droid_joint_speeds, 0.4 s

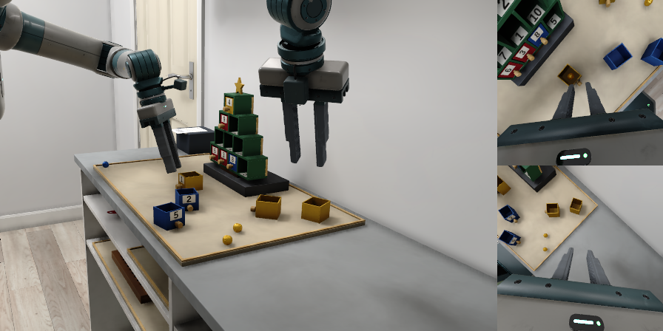R joints -29 138 -8 113 -32 20 -39, 562 -438 207, 31 22 -93, 58 -82 0, 34. L joints 73 29 -90 125 -120 84 56, 504 37 75, 22 -17 -96, -65 -76 -2, 28. Torso joints 699. Base. Camera 85 -1043 395, 49 83 -26, 86 -50 3

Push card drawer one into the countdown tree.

[0.00, 0.00, 0.00, 0.00, 0.00, 0.00, 0.00, 0.73, -0.23, -0.32, -0.19, 0.14, -0.67, 0.73, 1.40, 0.78, -0.001, 0.000, 0.000, 0.000]
